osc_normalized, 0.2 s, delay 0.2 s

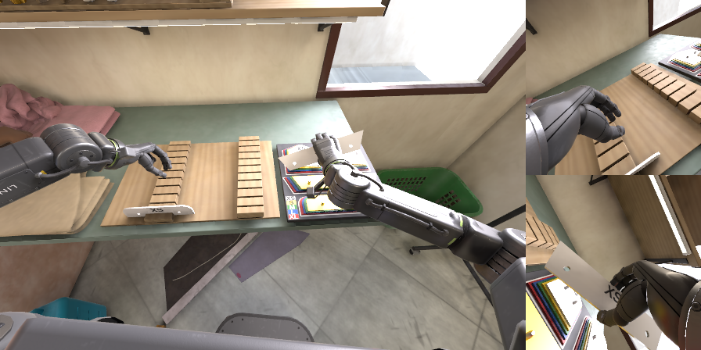R 580 -130 144, 66 -14 -74, 72 38 58, 45, tips 13 10 104, 18 68 105, 3 68 105, -10 68 102, -23 64 92. L 464 296 161, -2 -37 -93, -100 -5 4, 14, tips 12 -26 105, 20 -53 105, 6 -53 105, -8 -34 55, -18 -33 50. Base. Head 4 51. Camera 129 7 582, 63 5 -78, 8 -100 0

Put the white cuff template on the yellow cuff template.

[-0.015, -0.068, -0.023, 0.077, 0.196, -0.043, 0.25, 0.000, 0.000, 0.000, 0.000, 0.000, 0.000, 0.000, 0.000, 0.000, 0.000, 0.000, 0.000, 0.000, 0.000, 0.000, -0.120, 0.204, -0.111, 0.104, -0.018, 0.037, 0.64, 0.000, 0.000, 0.000, 0.000, 0.000, 0.000, 0.000, 0.000, 0.000, 0.000, 0.000, 0.000, 0.000, 0.000, 0.000, 0.000, 0.000, 0.000, 0.000, 0.000]
